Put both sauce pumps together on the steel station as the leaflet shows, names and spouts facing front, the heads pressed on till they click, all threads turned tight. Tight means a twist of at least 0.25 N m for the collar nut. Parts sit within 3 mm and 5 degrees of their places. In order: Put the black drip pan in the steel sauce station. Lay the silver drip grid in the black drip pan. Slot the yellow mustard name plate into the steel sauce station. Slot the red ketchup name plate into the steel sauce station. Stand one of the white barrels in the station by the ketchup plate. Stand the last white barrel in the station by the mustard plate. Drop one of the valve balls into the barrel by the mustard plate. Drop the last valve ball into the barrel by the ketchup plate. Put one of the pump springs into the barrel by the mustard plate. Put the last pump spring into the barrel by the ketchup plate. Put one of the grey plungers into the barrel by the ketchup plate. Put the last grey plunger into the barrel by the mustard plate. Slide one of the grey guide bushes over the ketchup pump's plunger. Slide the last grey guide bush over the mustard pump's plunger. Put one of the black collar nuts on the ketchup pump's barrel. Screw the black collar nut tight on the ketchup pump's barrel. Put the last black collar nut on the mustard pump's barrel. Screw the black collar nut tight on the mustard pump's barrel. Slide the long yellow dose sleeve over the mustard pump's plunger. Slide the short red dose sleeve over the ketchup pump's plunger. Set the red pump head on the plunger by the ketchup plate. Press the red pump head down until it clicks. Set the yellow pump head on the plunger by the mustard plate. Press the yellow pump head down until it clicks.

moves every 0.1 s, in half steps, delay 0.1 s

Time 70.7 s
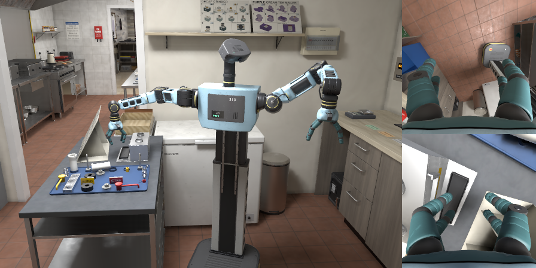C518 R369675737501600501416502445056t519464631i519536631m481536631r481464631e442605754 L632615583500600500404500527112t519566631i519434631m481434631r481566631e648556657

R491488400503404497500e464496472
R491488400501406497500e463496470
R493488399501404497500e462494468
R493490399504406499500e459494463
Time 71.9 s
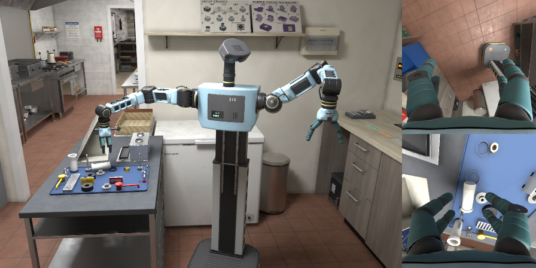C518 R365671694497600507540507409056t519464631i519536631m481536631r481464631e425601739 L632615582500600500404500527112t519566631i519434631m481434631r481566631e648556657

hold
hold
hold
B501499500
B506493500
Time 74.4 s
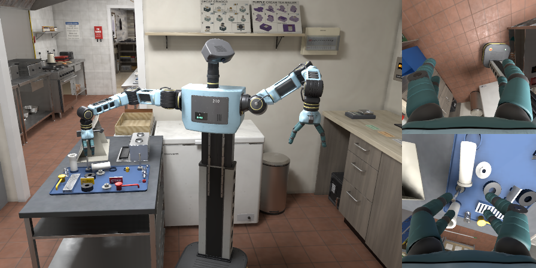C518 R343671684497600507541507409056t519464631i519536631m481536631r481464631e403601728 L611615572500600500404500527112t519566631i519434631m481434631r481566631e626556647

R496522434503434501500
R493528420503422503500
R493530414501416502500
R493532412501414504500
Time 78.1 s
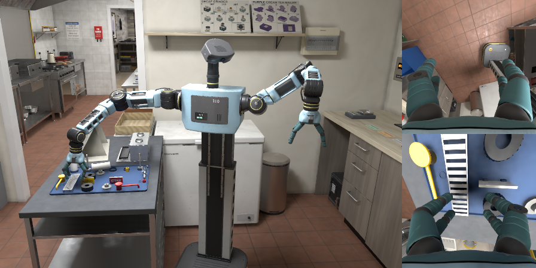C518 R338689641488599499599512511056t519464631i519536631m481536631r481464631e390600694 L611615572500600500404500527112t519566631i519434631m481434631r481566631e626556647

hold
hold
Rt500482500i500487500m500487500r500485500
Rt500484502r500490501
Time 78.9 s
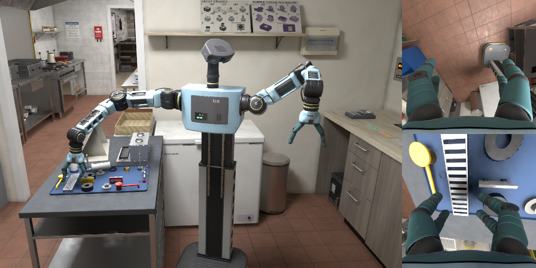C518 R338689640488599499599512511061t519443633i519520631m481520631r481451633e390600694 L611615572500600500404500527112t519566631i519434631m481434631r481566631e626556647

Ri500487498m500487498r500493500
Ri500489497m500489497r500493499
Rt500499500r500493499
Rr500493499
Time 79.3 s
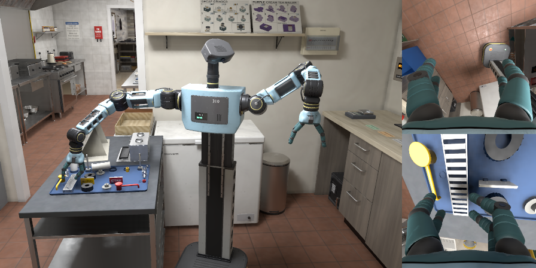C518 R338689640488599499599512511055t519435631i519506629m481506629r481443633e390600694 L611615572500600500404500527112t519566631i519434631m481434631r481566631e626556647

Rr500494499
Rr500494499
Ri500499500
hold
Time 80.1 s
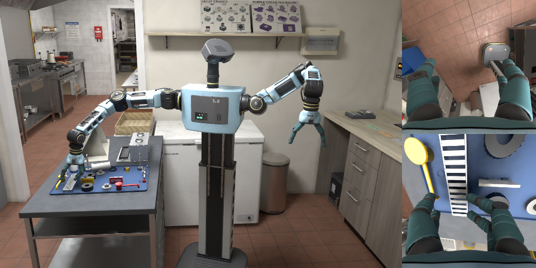C518 R339691639488599499599512511053t519434631i519503628m481504628r481434631e389601692 L611615572500600500404500527112t519566631i519434631m481434631r481566631e626556647

R501552491
R499542498
R501528502
hold
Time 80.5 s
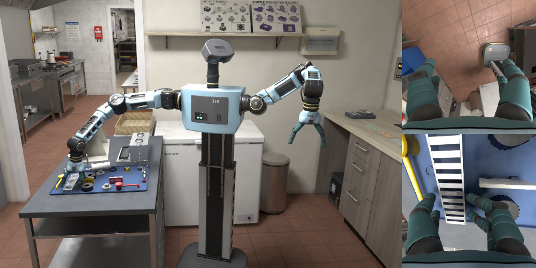C518 R339700637488599499599512512053t519434631i519503628m481504628r481434631e389603685 L611615572500600500404500527112t519566631i519434631m481434631r481566631e626556647

hold
hold
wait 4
Rt500508500i500494495m500493495r500501499
hold
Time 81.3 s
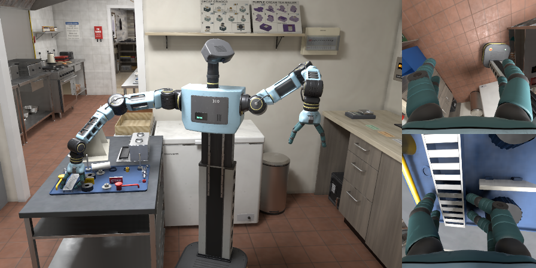C518 R339701637488599499599512511053t519434631i519503628m481504628r481434631e390604684 L611615572500600500404500527112t519566631i519434631m481434631r481566631e626556647

Rt500508500r500502500
Rt500510499i500497497r500504500
Rt500512499i500495496m500496496r500505500
Rt499514499i500493495m500494495r500505500
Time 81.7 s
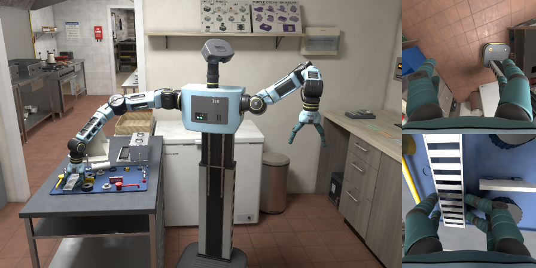C518 R339701637488599499599512511041t519441631i519499624m481499624r481436631e390604684 L611615572500600500404500527112t519566631i519434631m481434631r481566631e626556647

Rt499518499i500490493m500492494r500506500
Rt499521501i500487492m500491494r500507500
Rt499523504m500489494r500509501
Rt499518505m500488493r500511501
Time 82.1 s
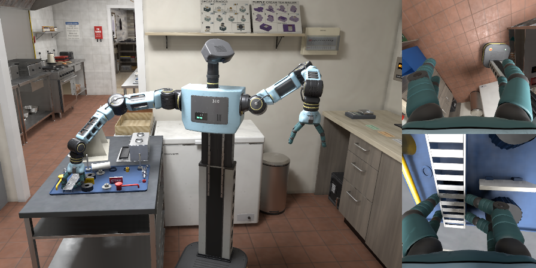C518 R339701637488599499599512511039t518445628i519500624m481499623r481441630e390604684 L611615572500600500404500527112t519566631i519434631m481434631r481566631e626556647

hold
hold
Rt501503500i500493496m500495497r500507501
Rt501505500i500490495m500493496r500510502
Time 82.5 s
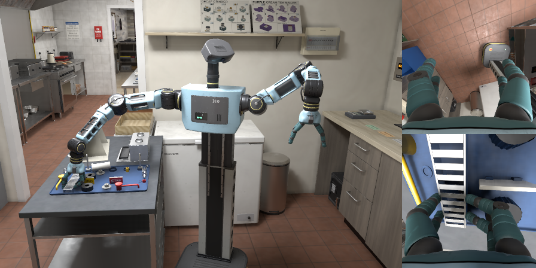C518 R339701637488599499599512511039t518445631i519501625m481499624r481443630e390604684 L611615572500600500404500527112t519566631i519434631m481434631r481566631e626556647

R501480504500502500500t501507499i500487493m500490494r500514502
R500446506500504500500t501510500i500487492m500488493r500517503
R498412520498514501500t500513500i500486490m500487491r500518502
R498392539498526501500t500515501i500486490m500486490
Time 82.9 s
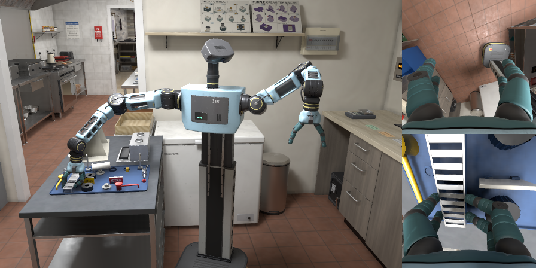C518 R339699637488599499599512511040t519444630i519500625m481499624r481443630e389603685 L611615572500600500404500527112t519566631i519434631m481434631r481566631e626556647

R497392558500538500500
R497400568500546500500
R496414573502550499500
R497424575502552499500t499504503i500494497m500496498r500507502
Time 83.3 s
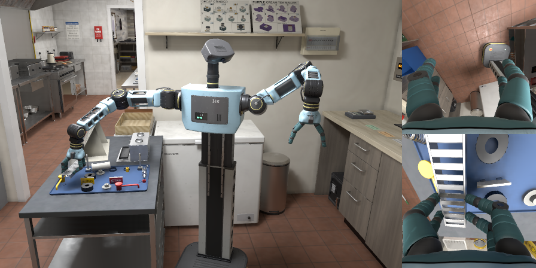C518 R338682645487599500599513493039t519445629i519500625m481499624r481443630e390599700 L611615572500600500404500527112t519566631i519434631m481434631r481566631e626556647

R498430574501552497500t498507504i500491495m500494496r500511502
R500436573501554497500t498509505i500489493m500492495r500514502
R502440573501554497500t498513504i500486490m500490493r500518502
R507444573502552499500t500516502m500488491r500519502
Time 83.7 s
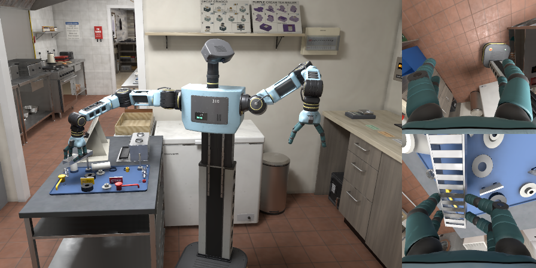C518 R337670656488599504593512465040t518444632i519500625m481499624r481443630e393600711 L611615572500600500404500527112t519566631i519434631m481434631r481566631e626556647

R507444573502552499500t500517501m500486490
R509446573502552499500
R510446570502552499500
R512448570500552500500i500493496m500495498r500506501
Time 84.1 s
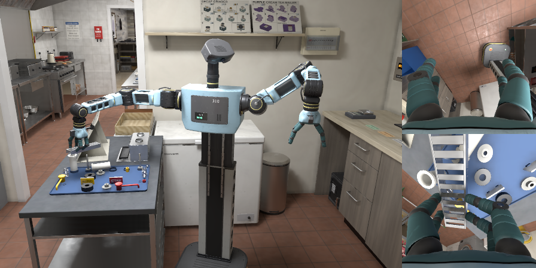C518 R338661668490599507579512440039t518445632i519500625m481499624r481444631e397600719 L611615572500600500404500527112t519566631i519434631m481434631r481566631e626556647

R514448569500552500500i500490494m500493497r500509501
R514448571499552498500i500487491m500490495r500512501
R516448568501552497500m500488493r500514501
R518446568501552497500m500487492r500515501
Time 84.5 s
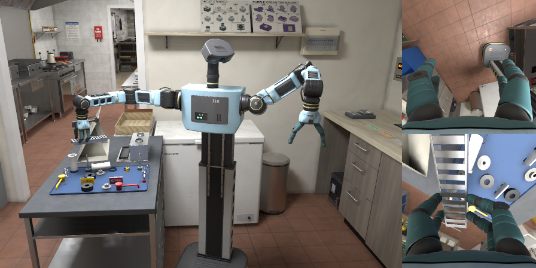C518 R340653679492599509558512420039t518446632i519502626m481501625r481445631e401600725 L611615572500600500404500527112t519566631i519434631m481434631r481566631e626556647

R519446565502552499500m500486491r500517502
R521448567502554499500
R523448564501552497500e522480529
R523448564501552497500e524464530 Le501500502
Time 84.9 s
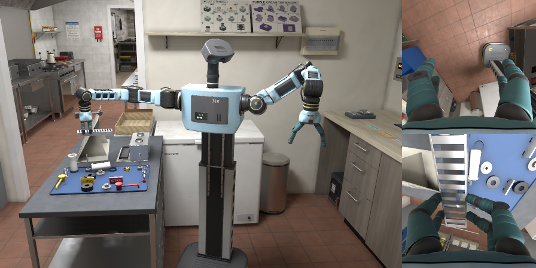C518 R343644689495599511532512406039t518446632i519502626m481501625r481445631e405600731 L611615572500600500404500527112t519566631i519434631m481434631r481566631e626556647

R525446564501552497500e527450531 Le500500500
R526446561502552499500e533444531
R527446559500550500500e532444528
R526450555500548500500e533448525
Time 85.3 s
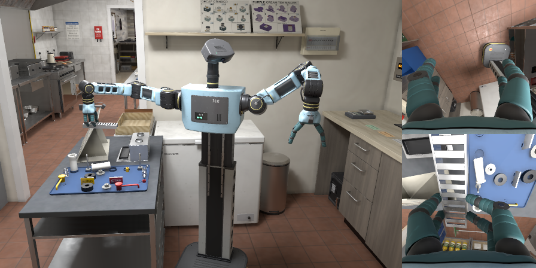C518 R346636699499599512504512401039t518446632i519502626m481501625r481445631e409594736 L611615572500600500404500527112t519566631i519434631m481434631r481566631e626556647

R520458544500540500500e526456517
R513474527
hold
hold
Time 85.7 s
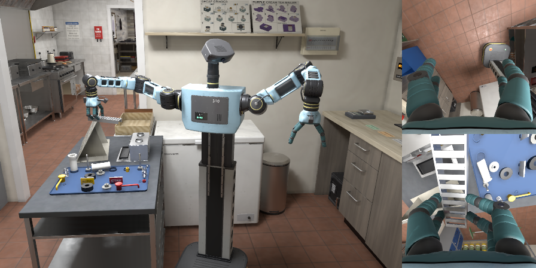C518 R350629707502599512481512403039t518446632i519502626m481501625r481445631e414586739 L611615573500600500404500527112t519566631i519434631m481434631r481566631e626556647

hold
hold
B499500500
B491502500
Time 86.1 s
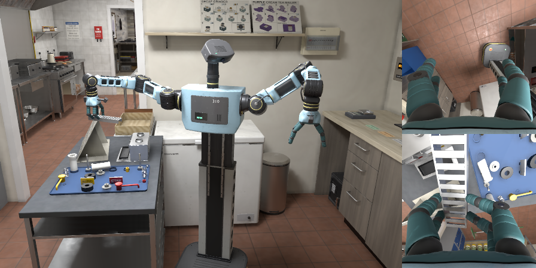C518 R350629707502599512479512403039t518446632i519502626m481501625r481445631e414586739 L611615572500600500404500527112t519566631i519434631m481434631r481566631e626556647

B477505500
B464508500
B460509499
B466508499
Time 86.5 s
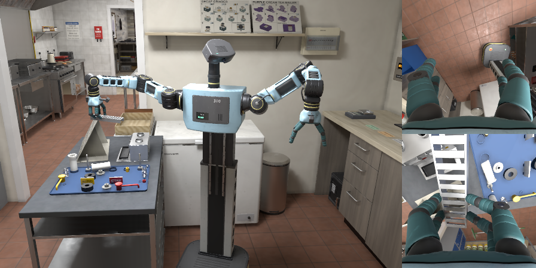C518 R353630713502599513480513403039t518446632i519502626m481501625r481445631e418586747 L614615578500600501404500527112t519566631i519434631m481434631r481566631e630556655

B480505500
hold
hold
hold
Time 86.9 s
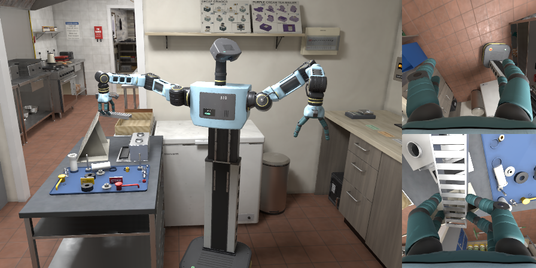C518 R360628726501599511479511403039t518446632i519502626m481501625r481445631e423586755 L621614591499600499404500527112t519566631i519434631m481434631r481566631e635556663

hold
hold
hold
hold
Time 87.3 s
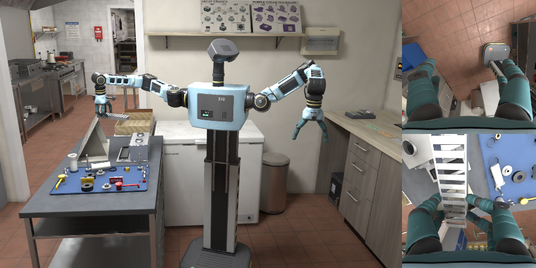C518 R358629723502599512479512403039t518446632i519502626m481501625r481445631e423586755 L619615587500600500404500527112t519566631i519434631m481434631r481566631e635556663

hold
hold
hold
hold
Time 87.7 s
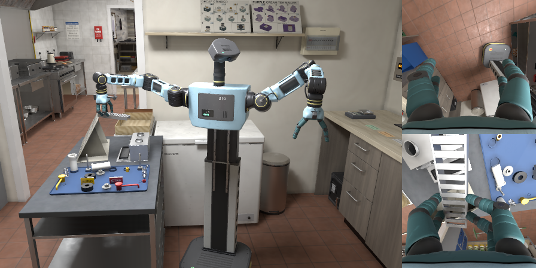C518 R359629723502599512479512403039t518446632i519502626m481501625r481445631e423586755 L619615588500600500404500527112t519566631i519434631m481434631r481566631e635556663

hold
R502502518500512500500
R499508530500524500500
R498516545500536500500
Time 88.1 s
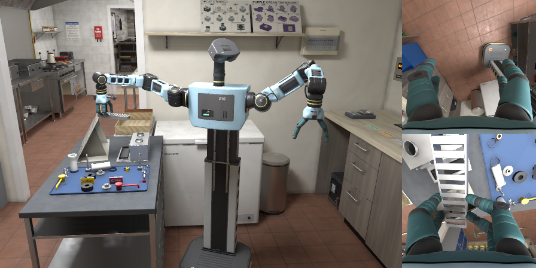C518 R359629724502599512478512403039t518446632i519502626m481501625r481445631e423586755 L619615588500600500404500527112t519566631i519434631m481434631r481566631e635556663

R499520555500544500500
R501526563500548500500
R502532566500550500500
R504536566500550500500
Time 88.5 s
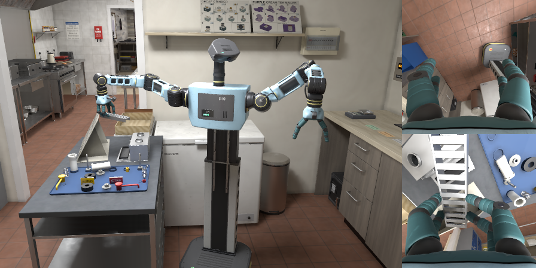C518 R358632732505599511457512410039t518446632i519502626m481501625r481445631e425586757 L619615588500600500404500527112t519566631i519434631m481434631r481566631e635556663

R506542565502550499500
R510546564502550499500
R512552563502548499500
R514556565500550500500
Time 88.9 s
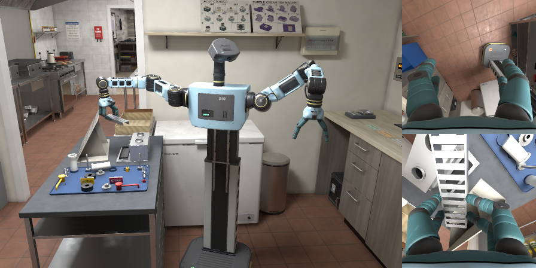C518 R359639742508599509434512426039t518446632i519502626m481501625r481445631e428588759 L619615588500600500404500527112t519566631i519434631m481434631r481566631e635556663

R514562565501550502500
R517568566501550502500
R521574565500548500500
R523576564500550500500
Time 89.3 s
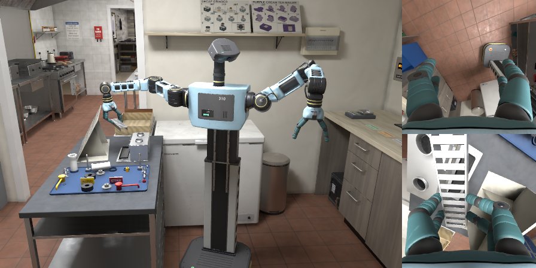C518 R361649753510599507416512447039t518446632i519502626m481501625r481445631e431591762 L619615588500600500404500527112t519566631i519434631m481434631r481566631e635556663

R524578562500550500500
R526586561502550499500
R527596559502546499500
R523614545502536499500
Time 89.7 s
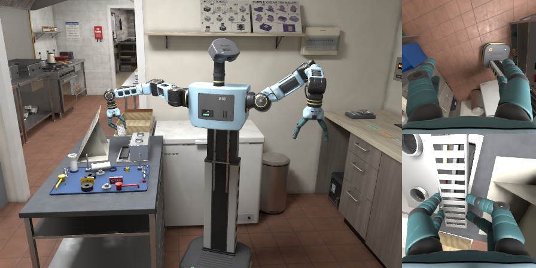C518 R365663763512599504404512473039t518446632i519502626m481501625r481445631e434596764 L619615588500600500404500527112t519566631i519434631m481434631r481566631e635556663

R516624531500524500500
R509620514
R504602505501504502500
R500566500
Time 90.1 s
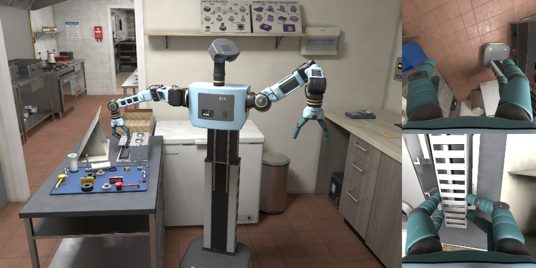C518 R368682769513599502401513490039t518446632i519502626m481501625r481445631e433604763 L620615588500600500404500527112t519566631i519434631m481434631r481566631e635556663

R499532498
hold
hold
hold
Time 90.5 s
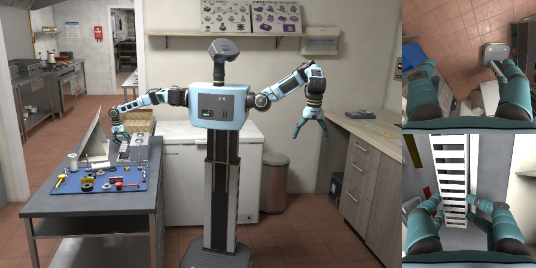C518 R368691769512599502401512490039t518446632i519502626m481501625r481445631e432608762 L619615588500600500404500527112t519566631i519434631m481434631r481566631e635556663

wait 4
R501500497
hold
hold
hold
R499504496493498498500
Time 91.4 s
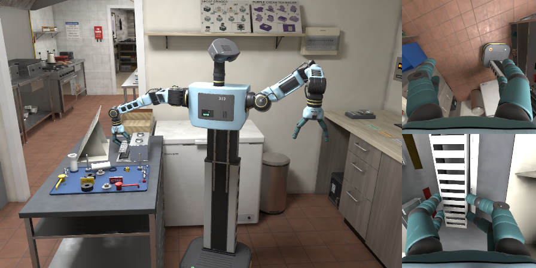C518 R368691769512599503401512490039t518446632i519502626m481501625r481445631e432608762 L619615588500600500404500527112t519566631i519434631m481434631r481566631e635556663

R498510492487496498500
R502514493
R508518498
R511516501
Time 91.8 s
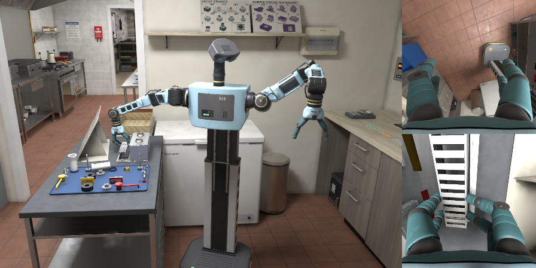C518 R368692768513599497402512488039t518446632i519502626m481501625r481445631e431610761 L619615588500600500404500527112t519566631i519434631m481434631r481566631e635556663

R509516501
R506514500
R502514499
R502516499
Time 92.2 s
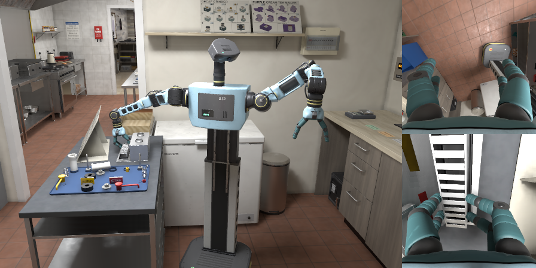C518 R369695768513599497402512487039t518446632i519502626m481501625r481445631e432612761 L619615588500600500404500527112t519566631i519434631m481434631r481566631e635556663

R500514500
R500510500
R500504500
hold
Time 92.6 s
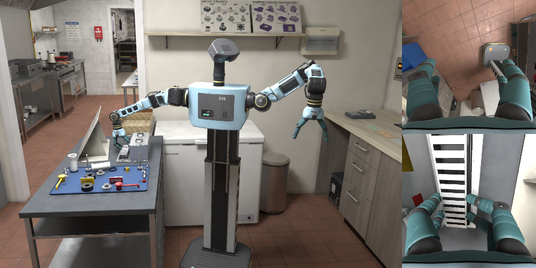C518 R369698768513599497402512487039t518446632i519502626m481501625r481445631e432613760 L619615588500600500404500527112t519566631i519434631m481434631r481566631e635556663

hold
Rt500493500i500506504m500506504r500496501
Rt500491500i500508505m500507505r500497501
Ri500509505m500508505
Ri500510505m500510505r500497501
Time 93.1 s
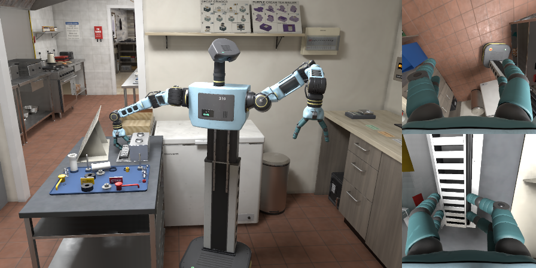C518 R369697768513599497402512487050t518439632i519505628m481502626r481442631e431613760 L620615588500600500404500527112t519566631i519434631m481434631r481566631e635556663

Rt500502500i500501500m500511505r500497499
Rt500505500i500496498m500512505
Rt500504500m500512505r500499499
Ri500496498m500513505
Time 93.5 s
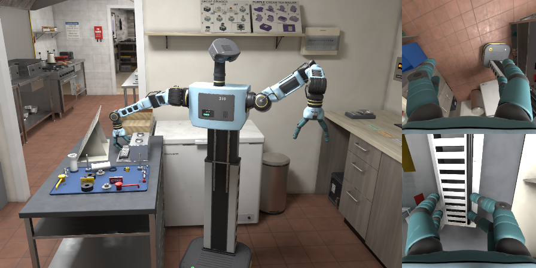C518 R369697768513599497402512488051t518441632i519508630m481503627r481439631e432613760 L620615588500600500404500527112t519566631i519434631m481434631r481566631e635556663

hold
hold
R496506499t500499500m500507503
Rt500498499i500499500m500495499
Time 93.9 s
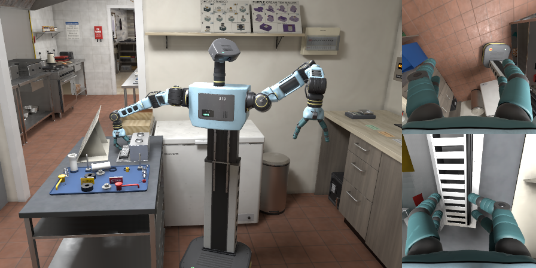C518 R369698768513599497402512488047t518442632i519506628m481514631r481439631e431613760 L620615588500600500404500527112t519566631i519434631m481434631r481566631e635556663

Rm500491497
hold
Rm500495498
Rm500497498
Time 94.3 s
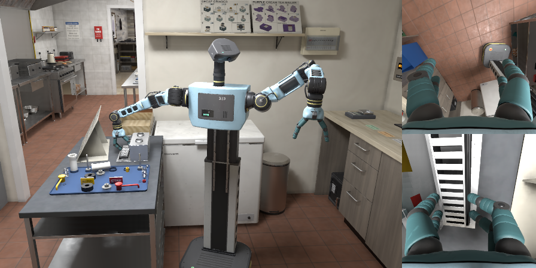C518 R369698768513599497402512487048t518440631i519505628m481507629r481439631e431613760 L620615588500600500404500527112t519566631i519434631m481434631r481566631e635556663

Rm500495498
Rm500494497
Rm500494497
Rm500495498
Rm500498500
Rm500502502
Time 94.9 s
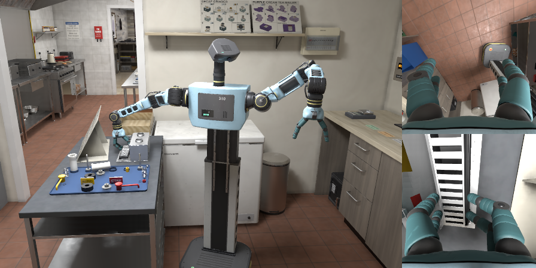C518 R369698768513599497402512487048t518440631i519505628m481501626r481439631e431613760 L619615588500600500404500527112t519566631i519434631m481434631r481566631e635556663

Rm500505503
Rm500509504
R500492500m500512505
R497478499m500514505
R493462498m500505501
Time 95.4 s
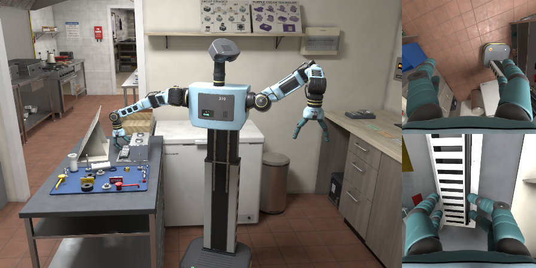C518 R369697768513599497402512487048t518440631i519505628m481509630r481439631e431613760 L620615588500600500404500527112t519566631i519434631m481434631r481566631e635556663

R489452497t501499500m500496498
R489456499i500500501m500492498
R491472499t501499500m500493498r500499500
Rt500499500
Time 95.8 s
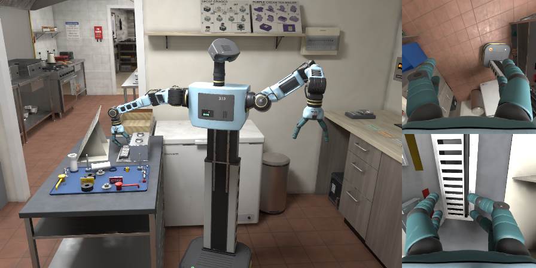C518 R367690768513599497402512488050t519439631i519505629m481507630r481439631e431610761 L620615588500600500404500527112t519566631i519434631m481434631r481566631e635556663

R497496499
hold
hold
R505512482501500496500
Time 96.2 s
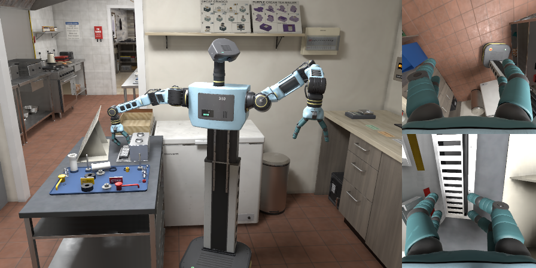C518 R366689768513599497402512487050t519438631i519505629m481505629r481438631e431609761 L619615588500600500404500527112t519566631i519434631m481434631r481566631e635556663

R509526462500500494500
R510538446501500489500
R509540443501500489500
R508534453501500491500
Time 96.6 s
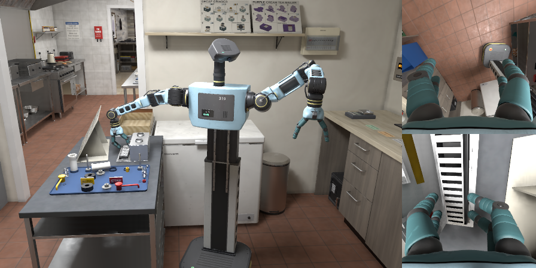C518 R368694762517599497402516487050t519438631i519505629m481505629r481438631e430611760 L620615588500600500404500527112t519566631i519434631m481434631r481566631e635556663

R504526467
R503520482
R501514491
R501508496
